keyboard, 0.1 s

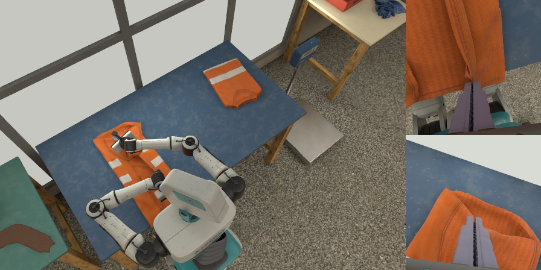R -458 1586 865, -51 68 52, 66 -7 75, 2. L -87 1633 522, 32 95 -5, 78 -23 58, 2. Base. Camera 1684, 2 87 49, 100 -3 0

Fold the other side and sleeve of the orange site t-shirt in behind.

R> a2 f5 s2 x2 L> a2 f3 s1 x1
